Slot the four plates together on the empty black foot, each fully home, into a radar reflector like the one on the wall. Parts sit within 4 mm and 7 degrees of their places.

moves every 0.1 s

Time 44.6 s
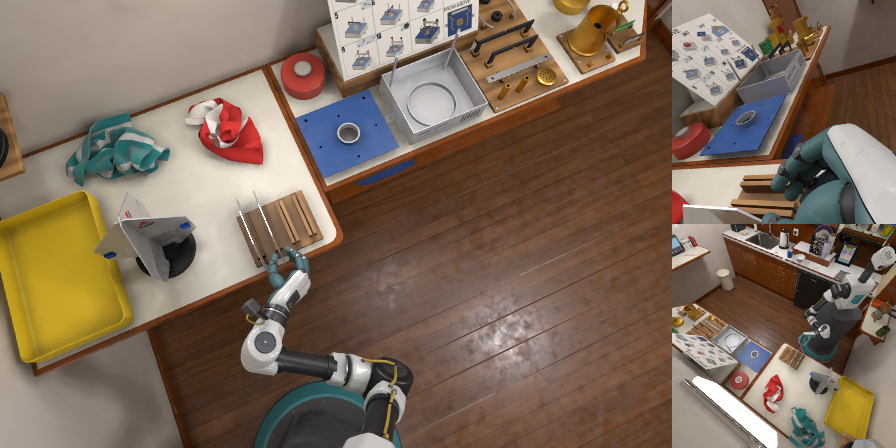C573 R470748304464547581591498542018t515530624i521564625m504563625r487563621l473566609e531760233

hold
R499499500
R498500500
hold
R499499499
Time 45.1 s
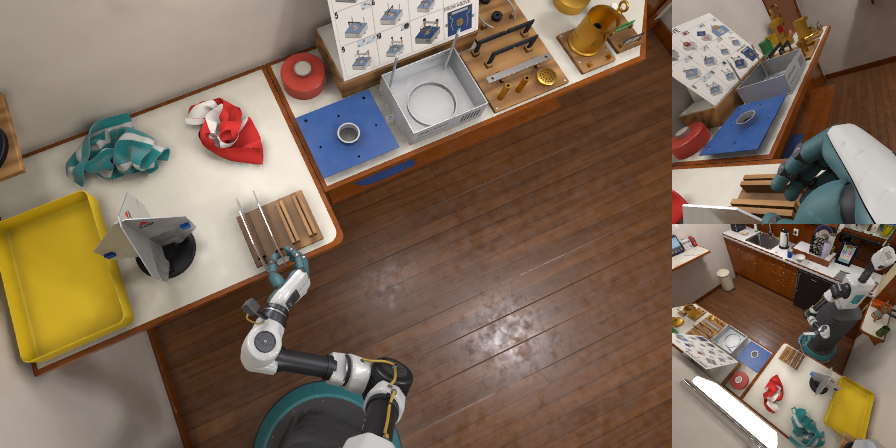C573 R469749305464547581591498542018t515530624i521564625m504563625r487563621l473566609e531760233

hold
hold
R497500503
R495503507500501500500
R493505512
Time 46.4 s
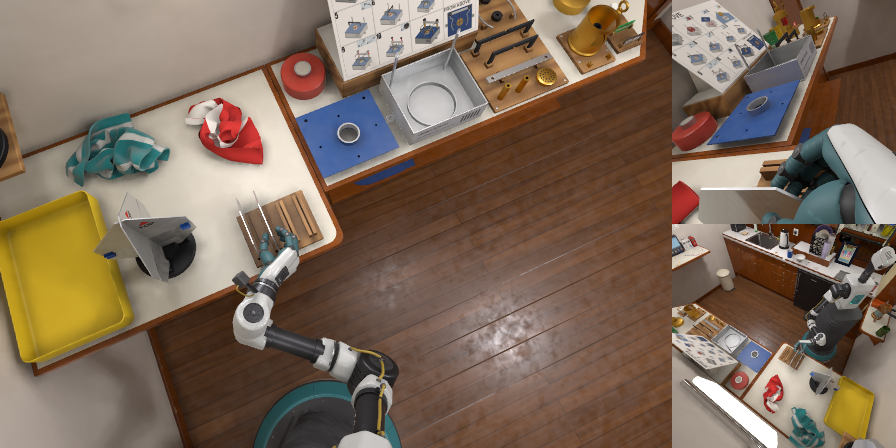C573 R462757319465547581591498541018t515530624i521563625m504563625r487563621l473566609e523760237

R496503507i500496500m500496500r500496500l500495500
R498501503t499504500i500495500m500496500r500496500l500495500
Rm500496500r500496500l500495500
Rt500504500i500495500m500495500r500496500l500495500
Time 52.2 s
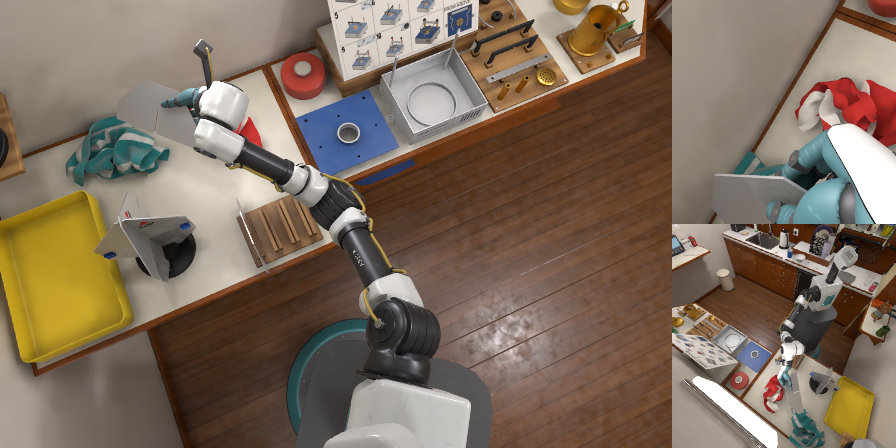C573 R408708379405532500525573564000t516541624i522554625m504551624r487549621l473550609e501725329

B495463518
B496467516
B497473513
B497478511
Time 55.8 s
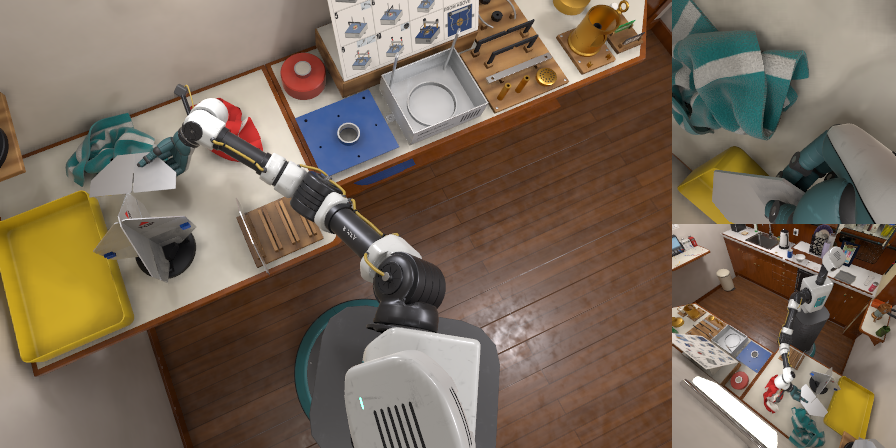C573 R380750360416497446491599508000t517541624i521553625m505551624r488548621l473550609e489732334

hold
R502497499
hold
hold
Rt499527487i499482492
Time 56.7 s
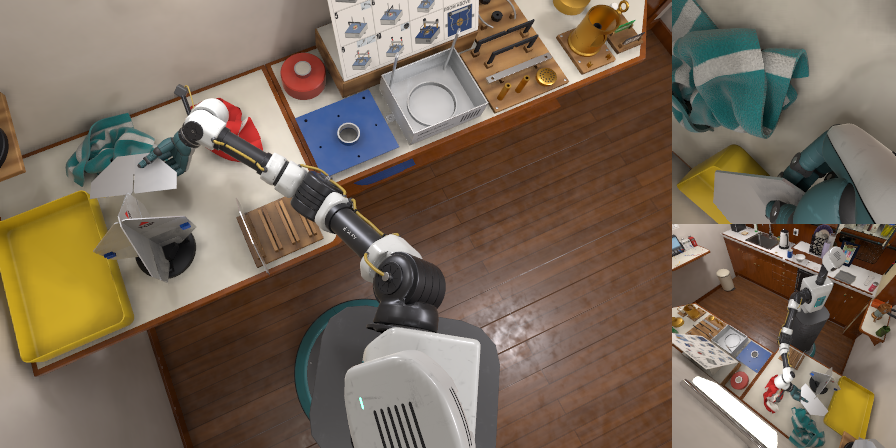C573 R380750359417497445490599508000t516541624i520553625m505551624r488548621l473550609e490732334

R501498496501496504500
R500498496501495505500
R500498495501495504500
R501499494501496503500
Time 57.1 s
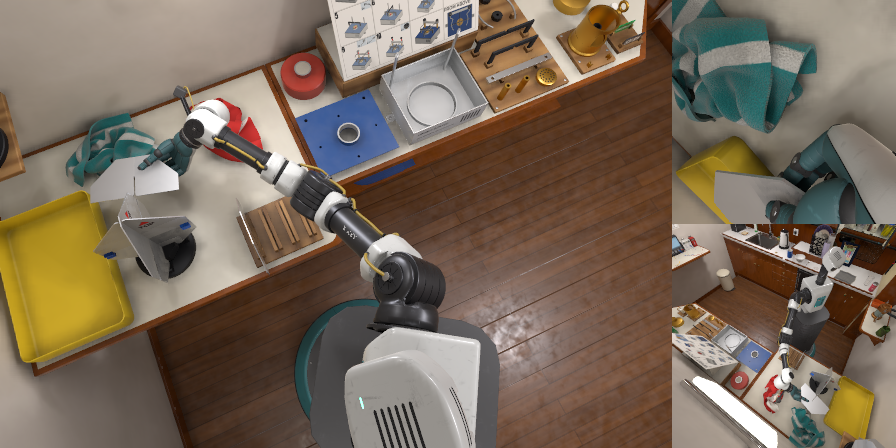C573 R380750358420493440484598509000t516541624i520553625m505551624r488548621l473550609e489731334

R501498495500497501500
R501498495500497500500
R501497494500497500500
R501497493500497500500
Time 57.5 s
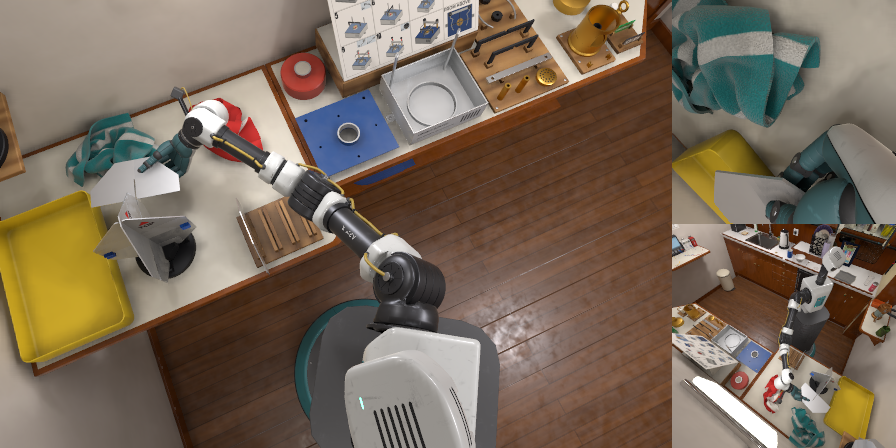C573 R380750356423492437483598508000t516541624i520553625m505551624r488548621l473550609e488731334

R501498493500497500500
R501498493500497500500
R501498493500496500500
R501497493t499526487r500498499
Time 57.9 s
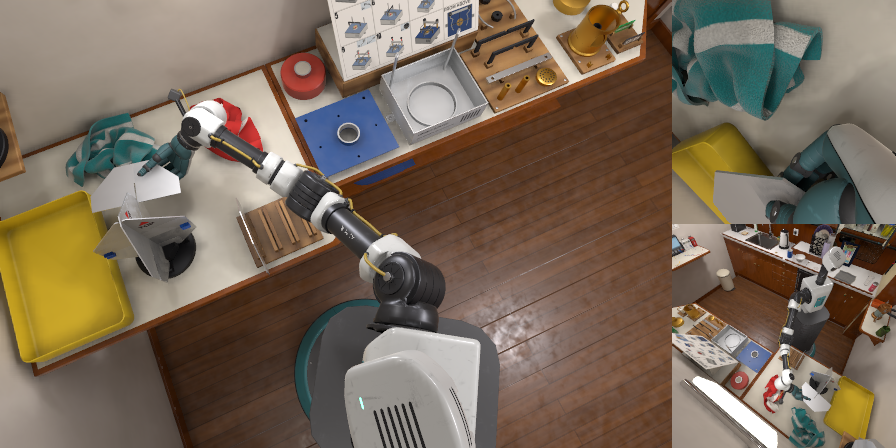C573 R380751354426493433483598508000t516541624i520553625m505551624r488548621l473550609e487730333

R501497493500497501500
R502498493500497500500
R502497494500496500500
R502497494500497500500
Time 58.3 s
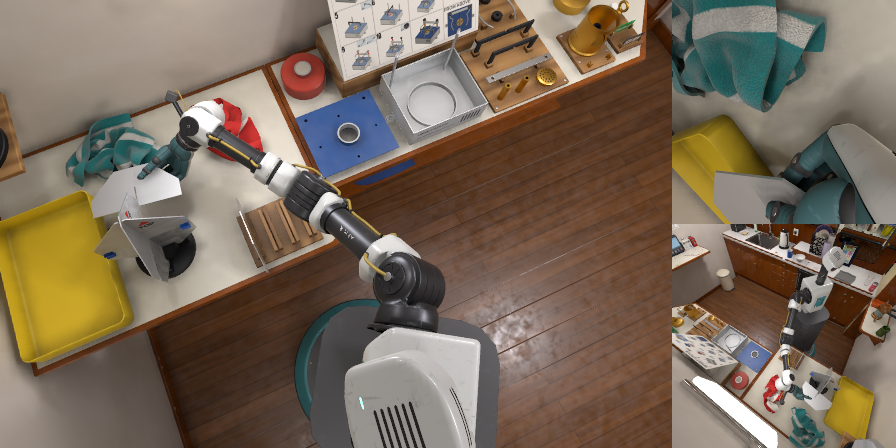C573 R381750352429492430483598507000t516541624i520553625m505551624r488549621l473550609e486729333

R501497493500497501500
R501498493500497500500
R501498493500497500500
R501498493500497500500
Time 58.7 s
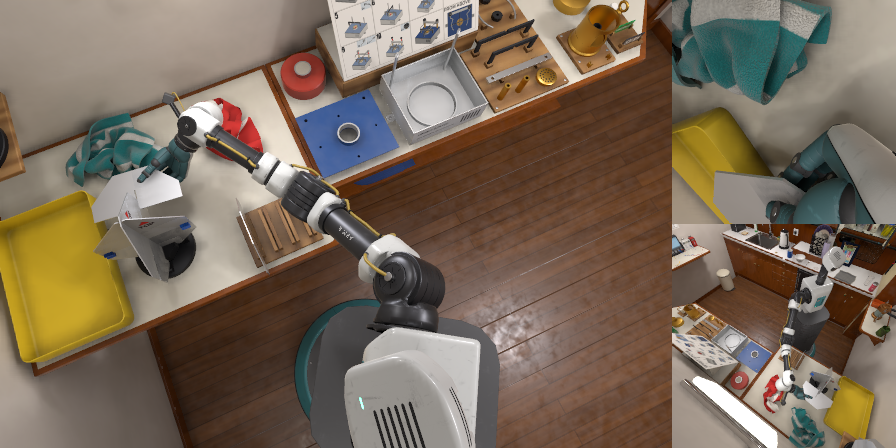C573 R381751350432492427482598506000t516541624i520553625m505551624r488549621l473550609e485729333

R501497492500497500500
R501497493500496500500t498526487
R502497493
R502498493500497500500
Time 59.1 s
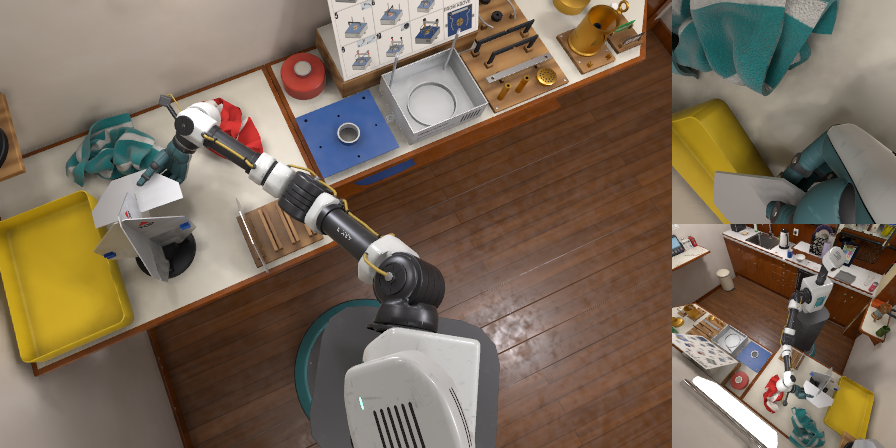C573 R381750348435492425482598505000t516541624i520553625m505551624r488549621l473550609e483728332

R502498492500497500500
hold
R501497496
hold
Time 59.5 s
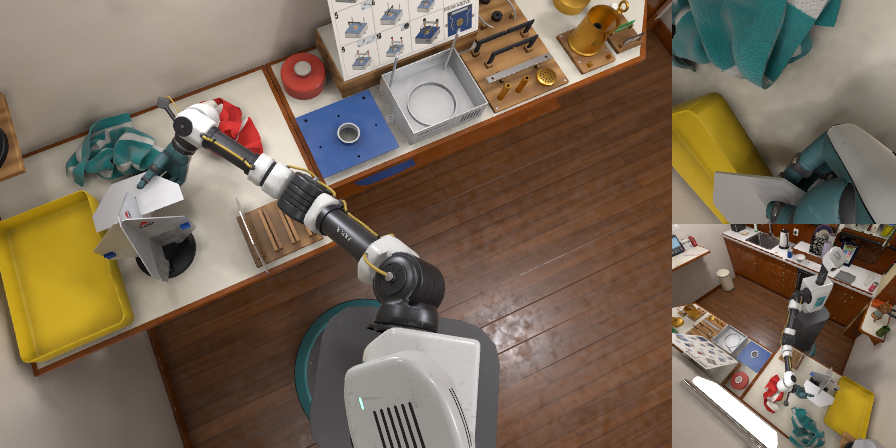C573 R381750346437492423482598505000t516541624i520553625m505551624r488549621l473550609e483728331

hold
hold
hold
R502497497
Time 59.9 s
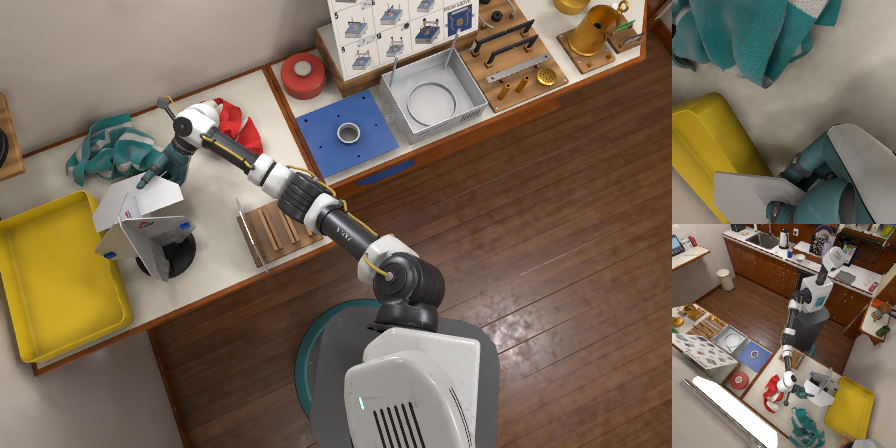C573 R381750346437492423482598505000t516541624i520553625m505551624r488549621l473550609e483728331

hold
R503497496
R503498496
R503498494
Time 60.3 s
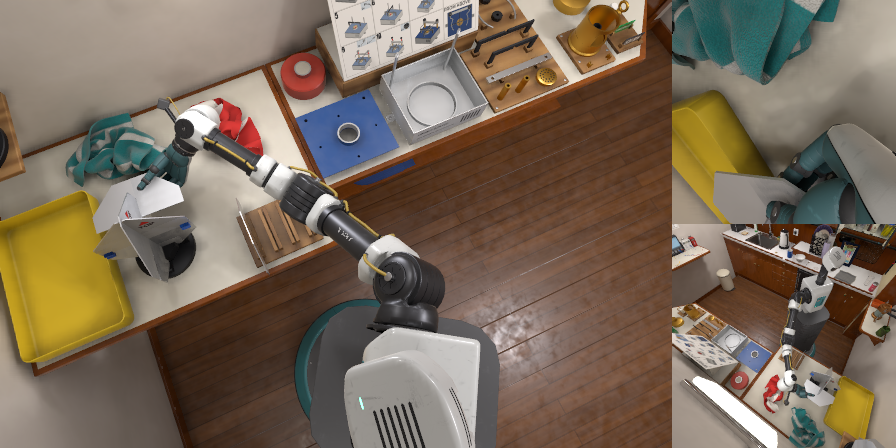C573 R381750345437492423482598505000t516541624i520553625m505551624r488549621l473550609e484729332

R503498494
R504497493
R504498493
R504498493
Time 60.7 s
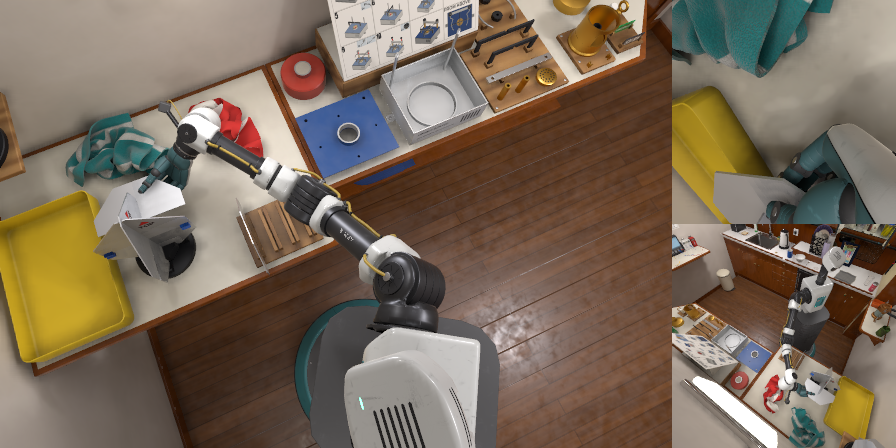C573 R382750343436492423482598505000t516541624i520553625m505551624r488549621l473550609e486731332

R503497493t497526487i500482491
R504498493
R504497492
R504498493
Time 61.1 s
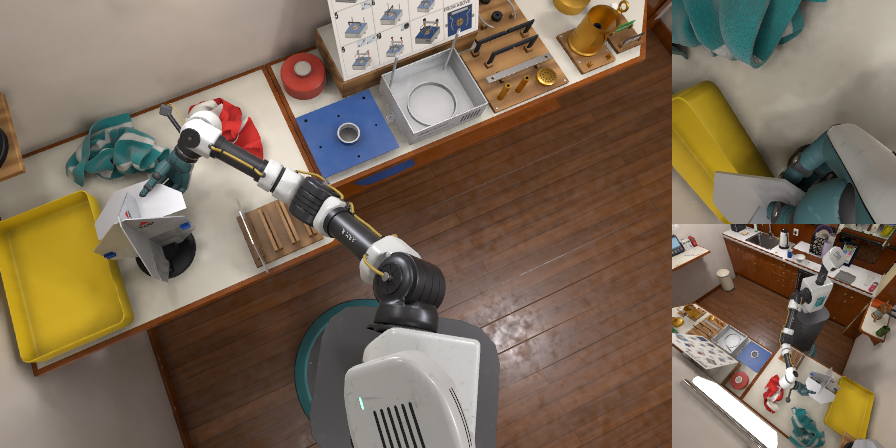C573 R383750341436492423482598505000t515541624i519553625m505551624r488549621l473550609e488734332

R503498493
R503497493
R504498493
R504498493
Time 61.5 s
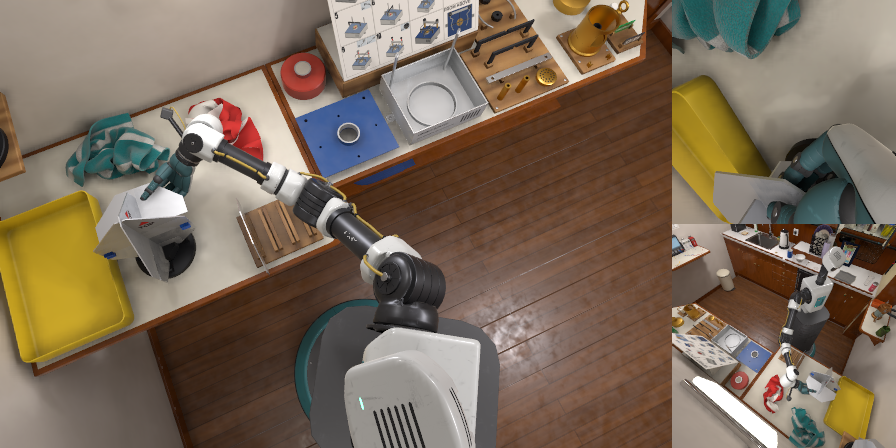C573 R384750339436492423482598505000t515541624i519553625m505551624r488549621l473550609e490736332

R503498493
R503497493
R504498493
R504497493
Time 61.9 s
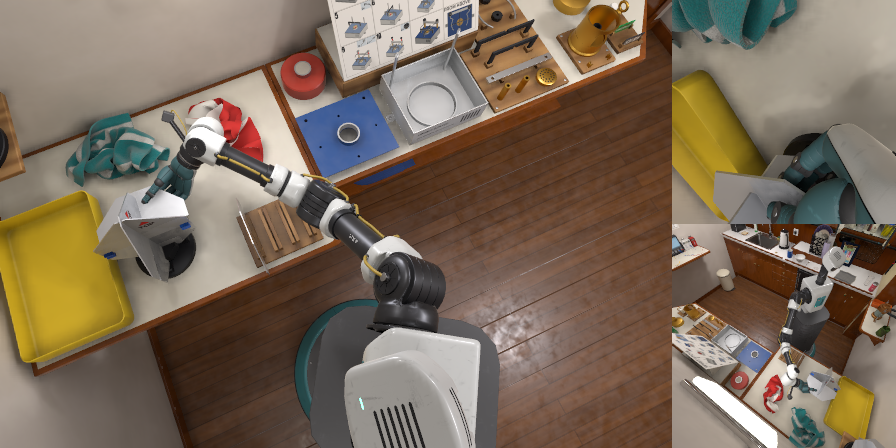C573 R385750337436492423482598505000t515541624i519553625m505551624r488549621l473550609e492737331

R504498493
R503498493
R503498493
R503497493
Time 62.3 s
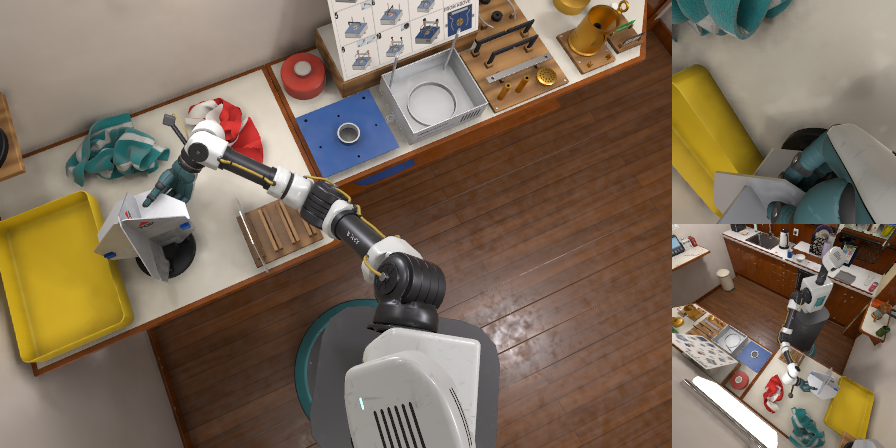C573 R386750334436492423482598505000t515541624i519553625m505551624r488549621l473550609e494739331

R504498493
R504498493
R503498494
hold
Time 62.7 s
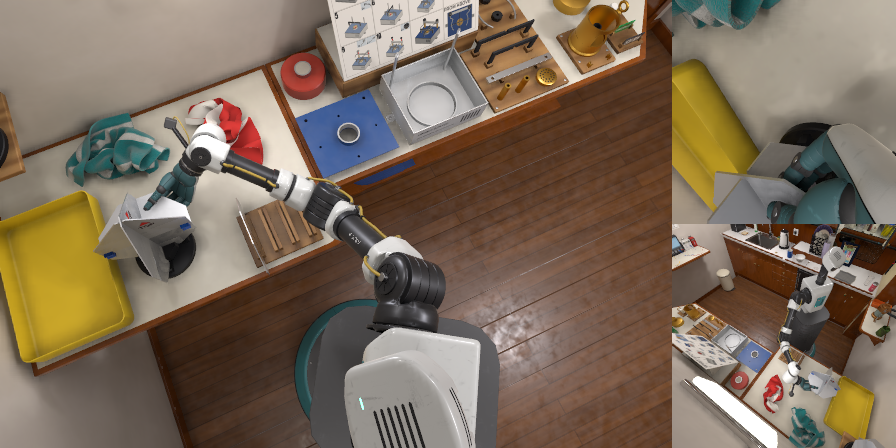C573 R387750333436492423482598505000t515541624i519553625m505551624r488549621l473550609e496741331

hold
hold
R501498498501501500500t498513495i501491497m500497499r500498499
Rt499500500i500499500m500499500r500499500
R501498498500501500500t500498500i499502500m500502500r500502500l500502500
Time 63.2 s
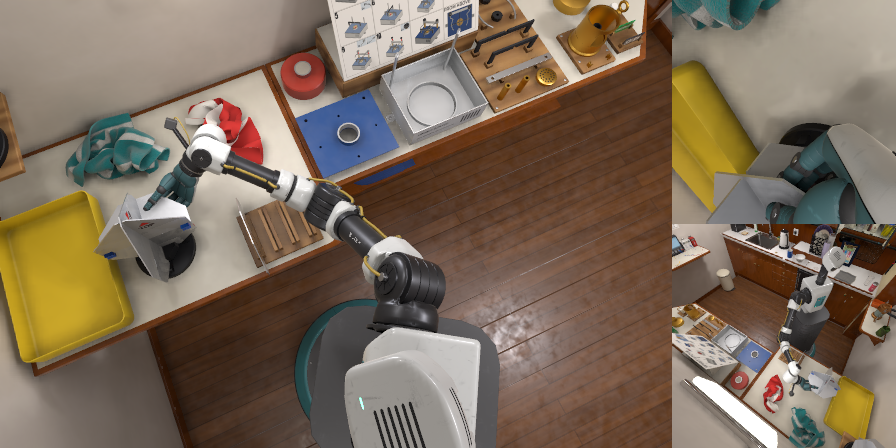C573 R387750333436493424482598506000t515539624i519554626m505552625r488549621l473550609e496741331

R501497498499501500500t500496500i499504500m500504500r500504500l500505500
R501498498499502500500t500492500i500509500m500510500r500517502l498513501
R503498500i501509500m500510501r500512500l499512500
R508498504501500500500i502505500l500508500
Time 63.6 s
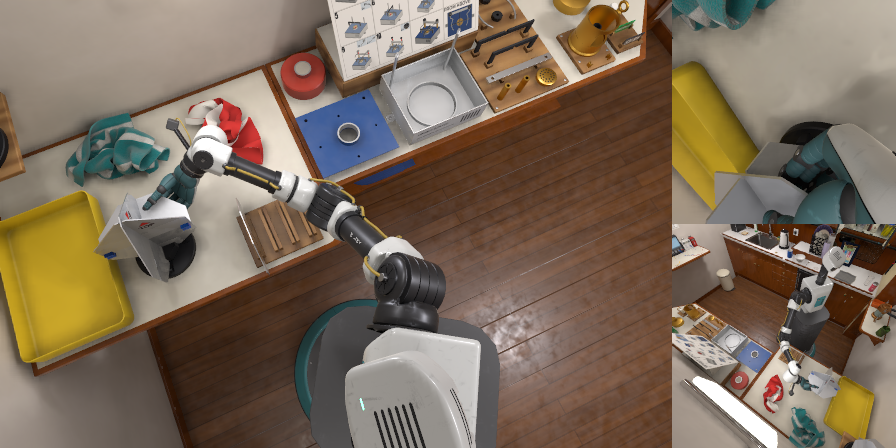C573 R387750333434492425483598505016t515532624i519563625m505562625r488562622l472562609e497741331

R516498508501497500500m499502500r500502499l501505500
R524498512
R528498514
R531498516
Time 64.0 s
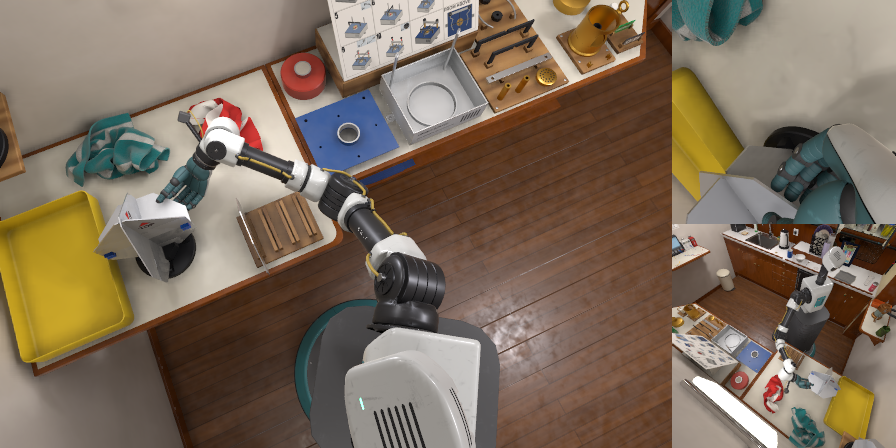C573 R396750338436493423483598505017t515531624i521563625m504563625r488564621l472566609e504740337

R531498515501499500500
R528496514506497500500m500501500
R525494513511494500500
R523492512518489500500
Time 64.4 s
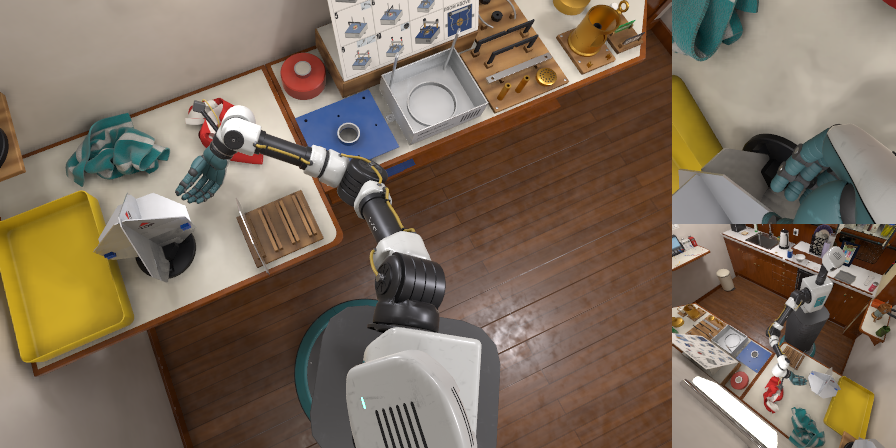C573 R407750344440500420482597514018t515530624i521563625m504564625r488564621l472566609e515735345

R522491511523486499500
R522490510526484499500
R521490510526484499500
R521490509526484499500
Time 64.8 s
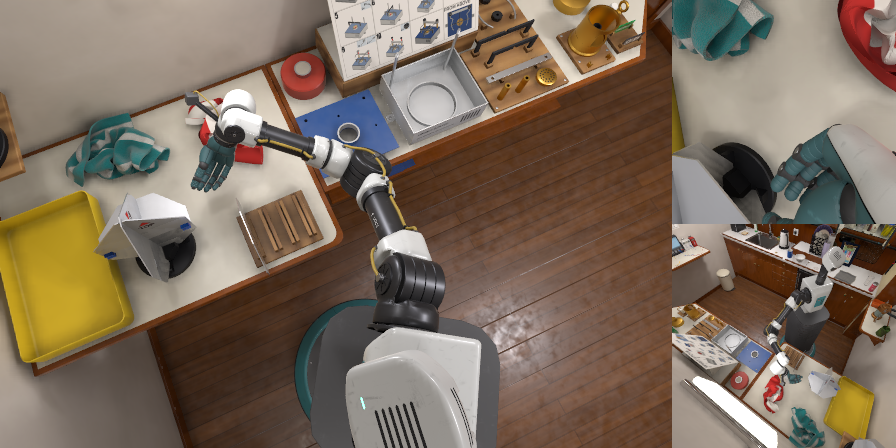C573 R415748348458529414477588541018t515530624i521563625m504564625r488564621l472566609e517730348

R521490509525483498500
R521490508525483498500
R521490508525482498500
R520490508526482498500
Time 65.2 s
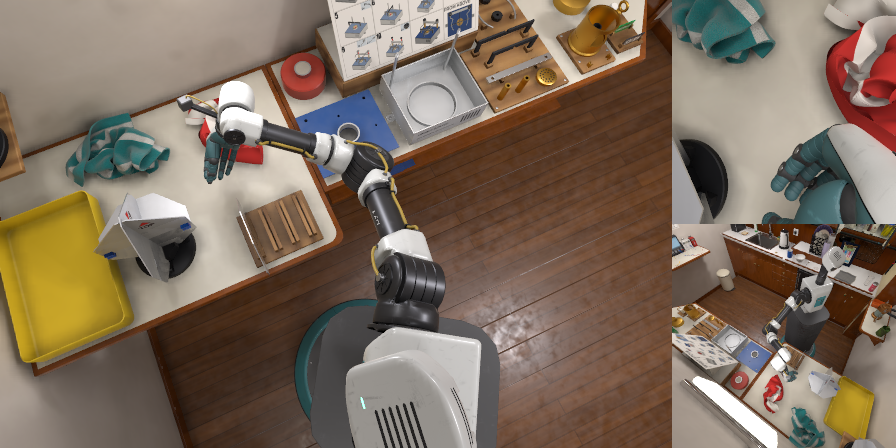C573 R424746353478558422466571562018t515530624i521563625m504564625r488564621l472566609e518727350

R519490507525482497500
R518490507525482497500
R517490505524482497500
R516490505524482497500
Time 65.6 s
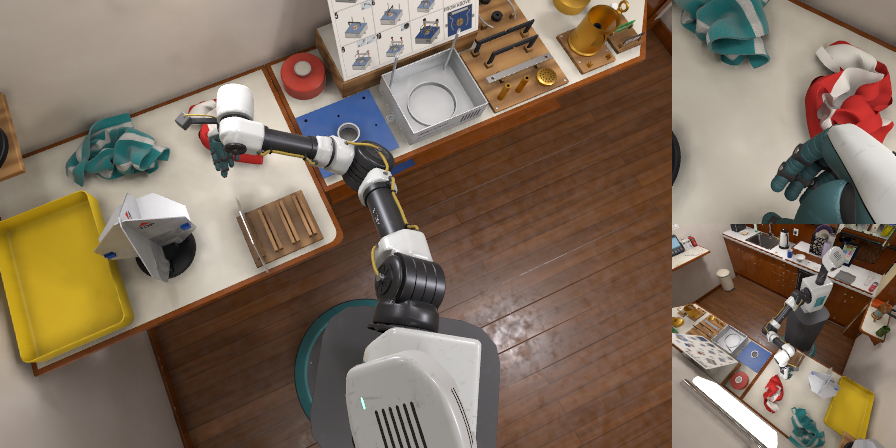C573 R431744357497582442452549572018t515530624i521563625m504564625r488564621l472566609e518727351

R516490504524482497500
R515491503524482497500
R514492502524482496500
R512492501523481496500
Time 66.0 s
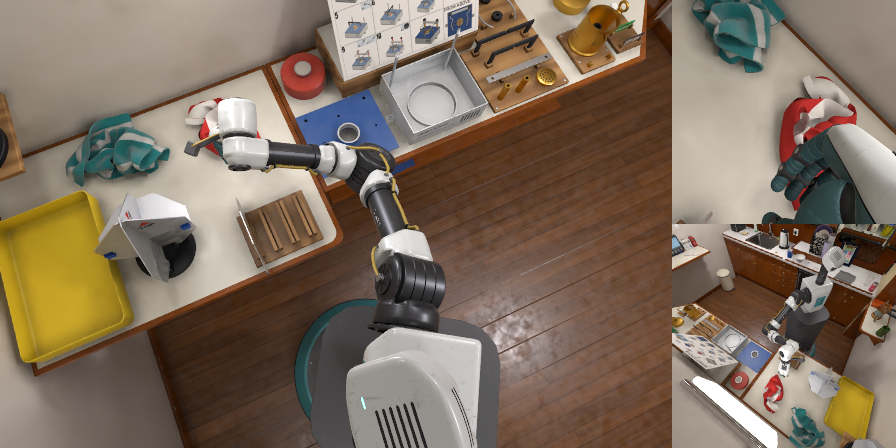C573 R438741360511596472436528571018t515530624i521563625m504564625r488564621l472566609e519728350

R511492500524481496500
R510492499524481497500
R509493498524481497500
R509493498524481496500
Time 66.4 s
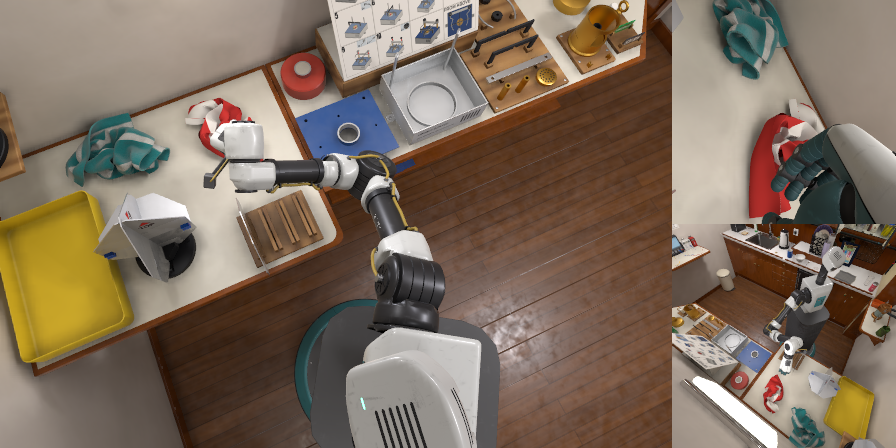C573 R442739361517598508419509558018t515530624i521563625m504564625r488564621l472566609e520732348

R509493498524482495500
R509493498524483495500
R509493497524483495500
R510493498523485495500
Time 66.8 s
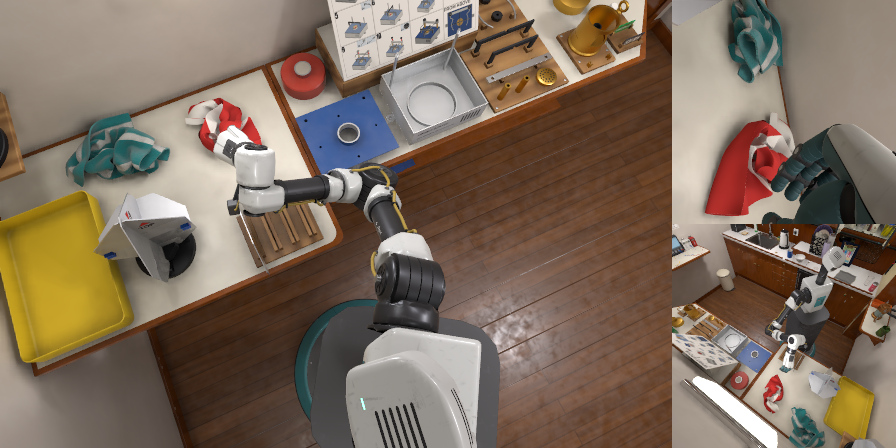C573 R445736362517589542408498540018t515530624i521563625m504564625r488564621l472566609e522739343

R510493498522487495500
R508493499517491495500
R506494499512494496500
R503495499
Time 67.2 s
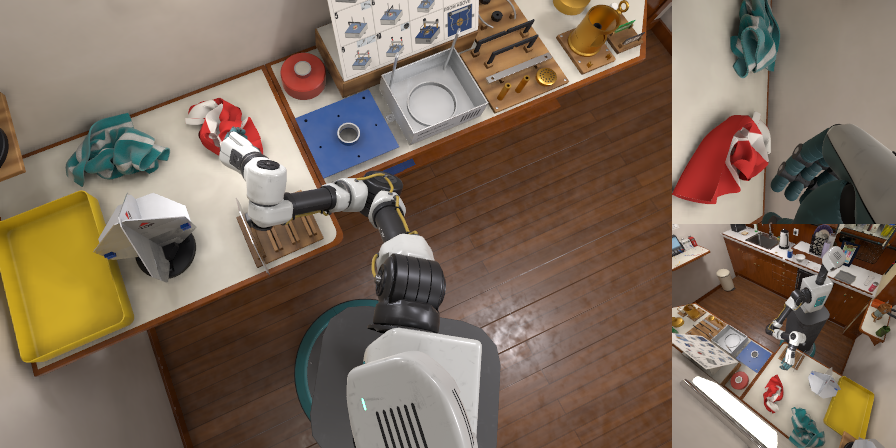C573 R448734364515577562404496528018t515530624i521563625m504564625r488564621l472566609e526743340

R501497499503499499500
hold
hold
hold
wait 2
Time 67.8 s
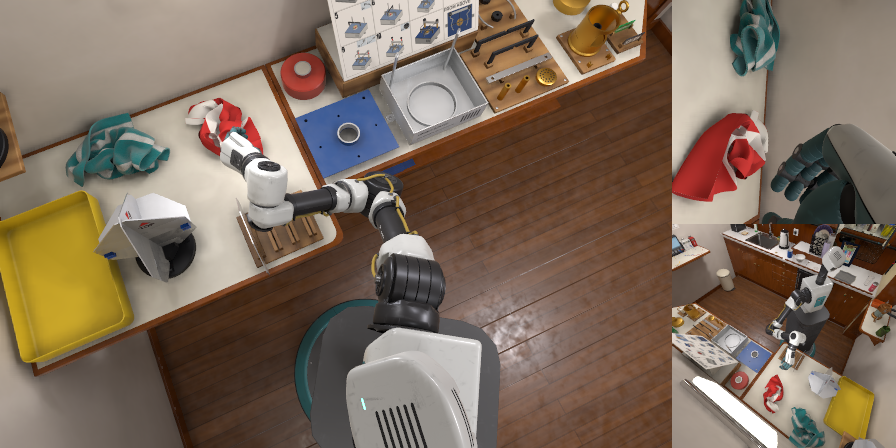C573 R448733364515576563404496528018t515530624i521563625m504564625r488564621l472566609e526743340

R498500497
hold
hold
hold
hold
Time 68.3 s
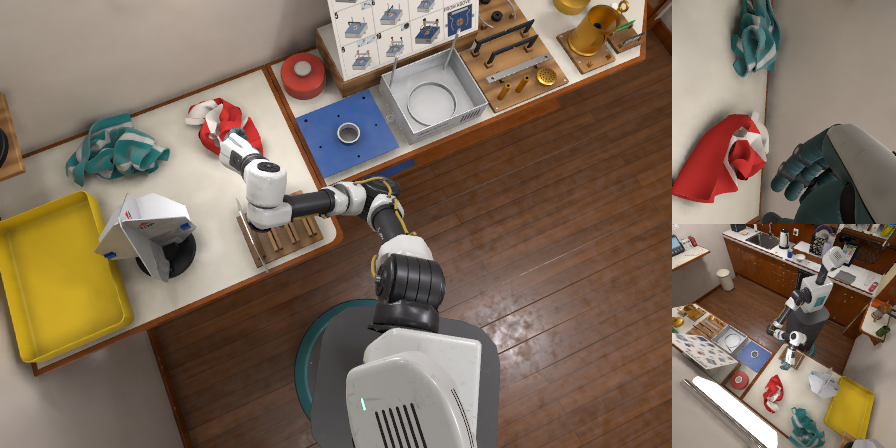C573 R448734363515576563404496528018t515530624i521563625m504564625r488564621l472566609e525745339

B495501506
B484503517
B471505530
B459506542
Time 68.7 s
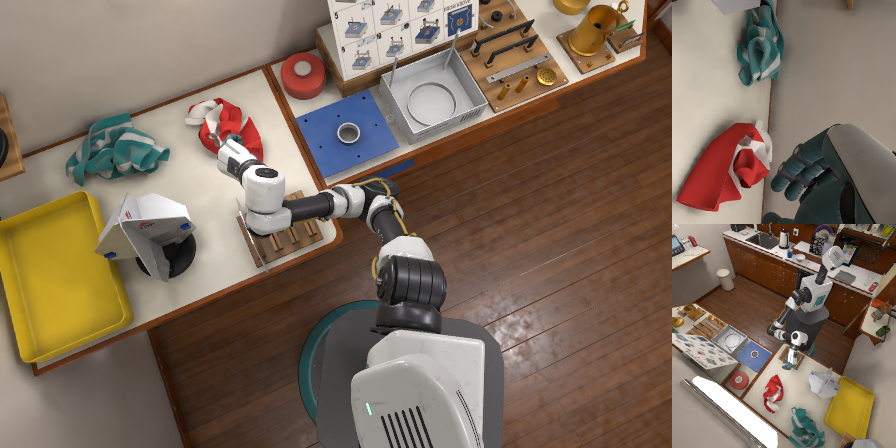C573 R447734358513576563403497524018t515530624i521563625m504564625r488564621l472566609e526745337

R504496497 B449507553
B440508563
B435509568
B432509571
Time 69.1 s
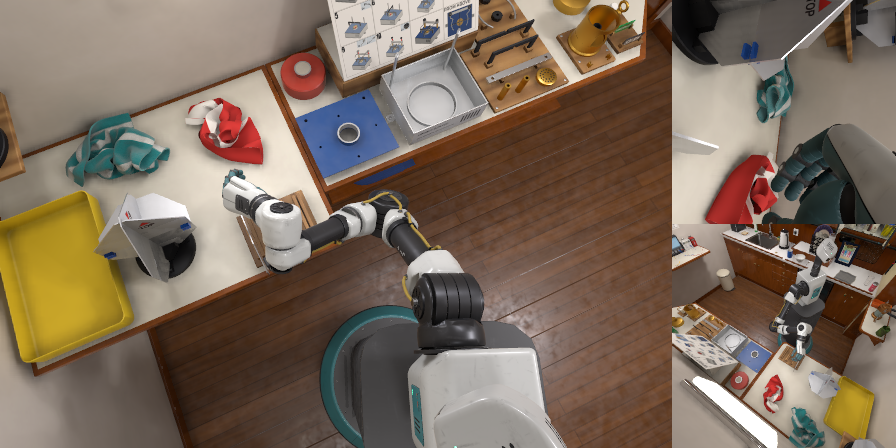C573 R450734339503576565401496509018t515530624i521563625m504564625r488564621l472566609e531745328

B433508571
B436508568
B440508564
B447507556
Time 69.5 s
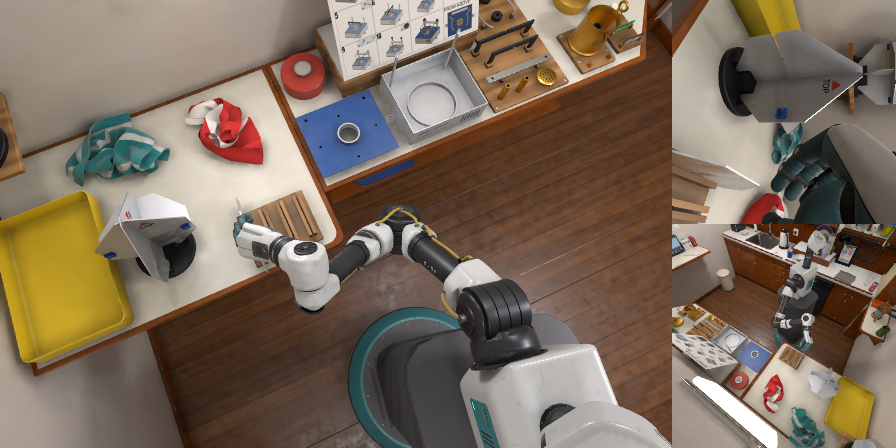C573 R458734315490576564401496489018t515530624i521563625m504564625r488564621l472566609e539745320

B457506546
B468505533
B480504521
hold
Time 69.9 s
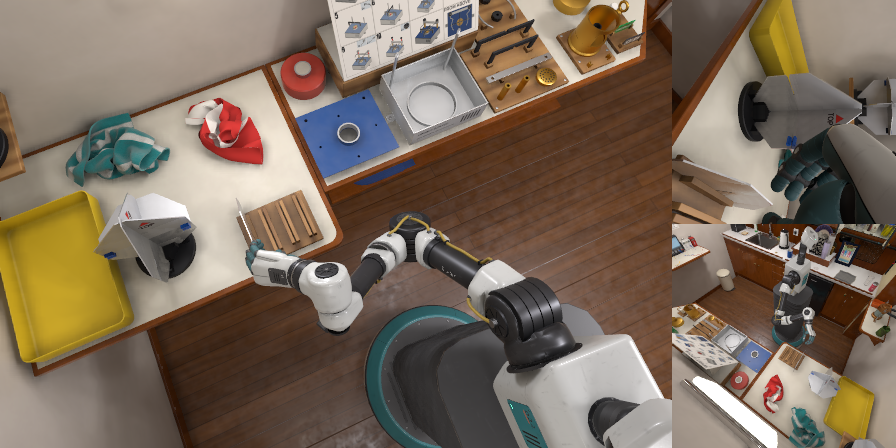C573 R465734301482576562403496477018t515530624i521563625m504564625r488564621l472566609e544745316

hold
hold
hold
hold
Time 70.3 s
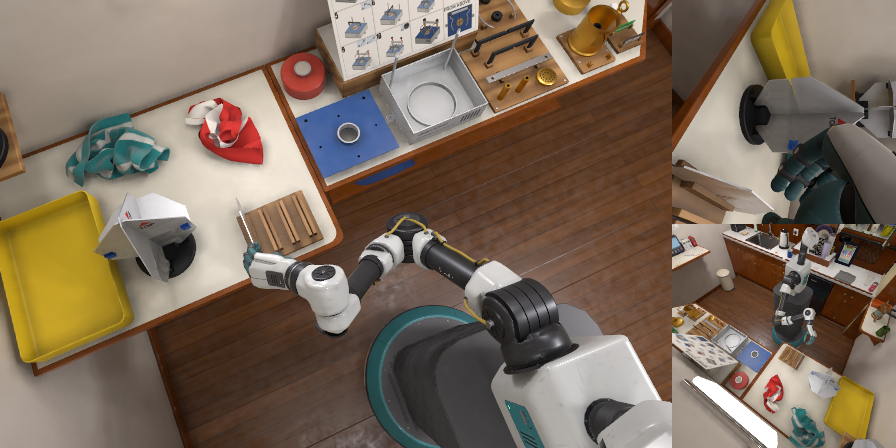C573 R464734300482576562403496477018t515530624i521563625m504564625r488564621l472566609e544745316

hold
hold
hold
hold
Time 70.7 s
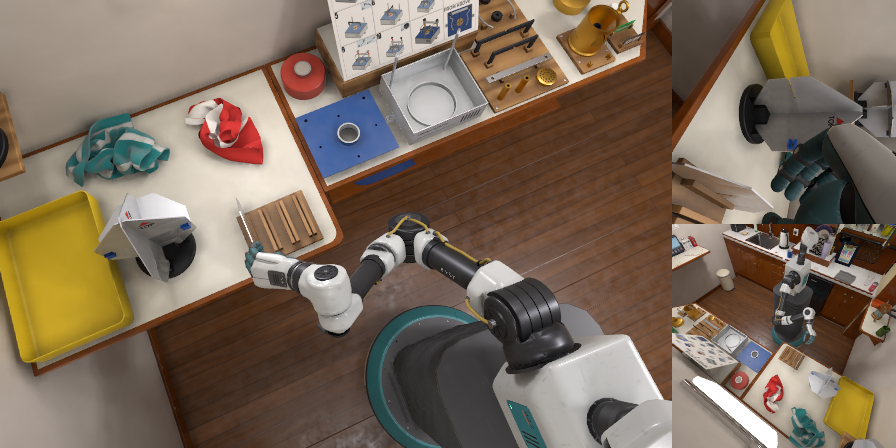C573 R465734300482576562403496477018t515530624i521563625m504564625r488564621l472566609e544745316

R498505496503497501500
R497513493507494502500
R494524489512490504500
R493530487516489505500
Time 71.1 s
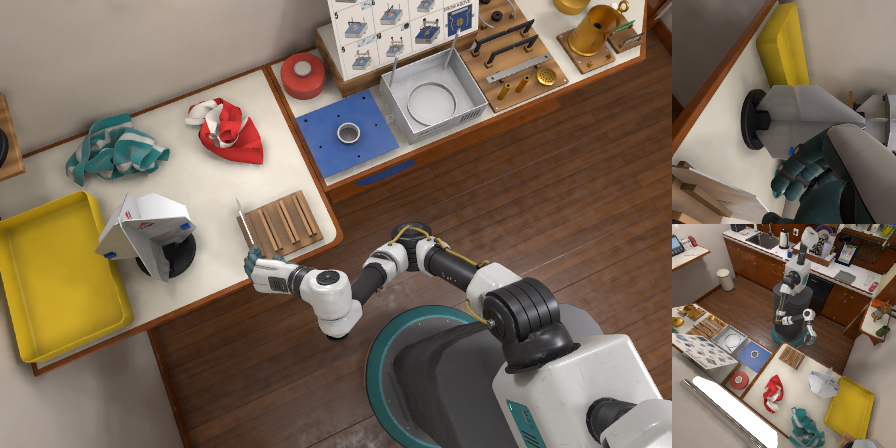C573 R463738298476571566405496470018t515530624i521563625m504564625r488564621l472566609e548752310

R493532489519488506500
R493529493519489506500
R494522499516492505500
R495515503511495503500
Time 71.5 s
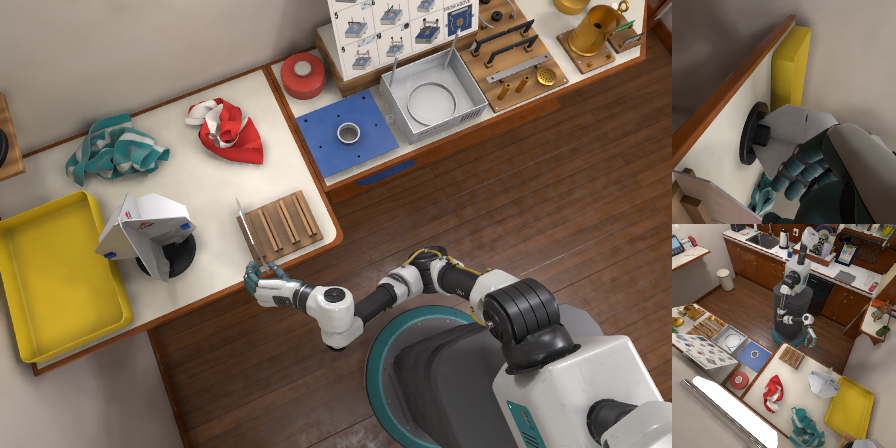C573 R460748296462553576410497457018t515530624i521563625m504564625r488564621l472566609e560762300

R497507503505497502500
hold
hold
R501498498500500500500
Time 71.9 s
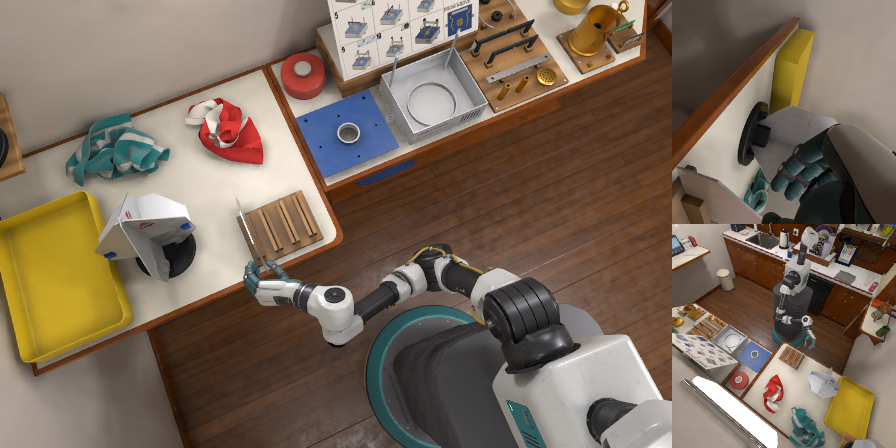C573 R459751297458547578411498453018t515530624i521563625m504564625r488564621l472566609e562762302

hold
hold
R499500503
R498503508
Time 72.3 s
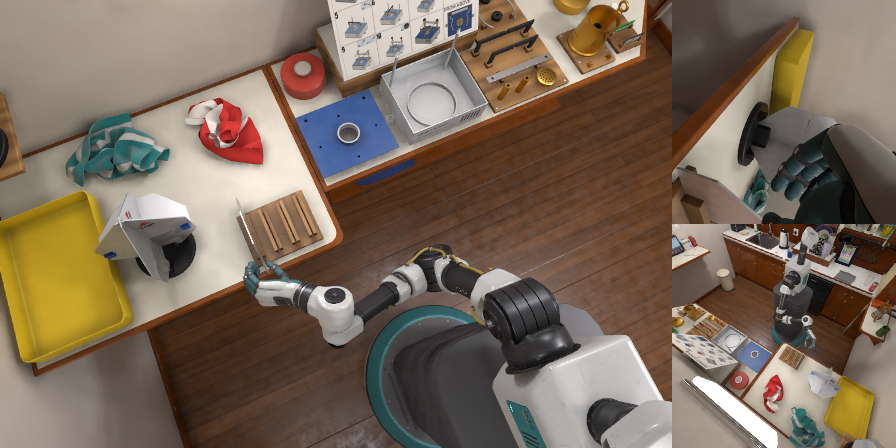C573 R459751297458547578411498454018t515530624i521563625m504564625r488564621l472566609e562762302

R496506512
R495507513
R494507514
R493507515
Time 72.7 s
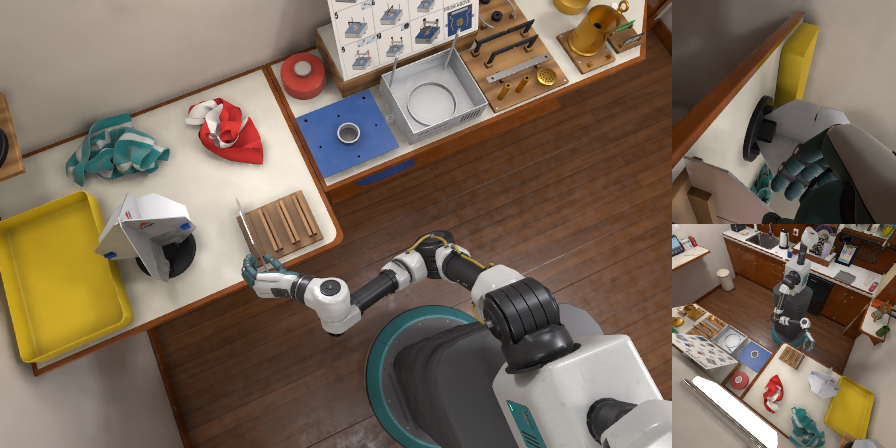C573 R456755302458547578411498454018t515530624i521563625m504564625r488564621l472566609e563758310

R494507514
R495506512t500505500i500495500m500496500r500495500l500495500
R496504509
R497502506t500505500i500494500m500496500r500495500l500495500
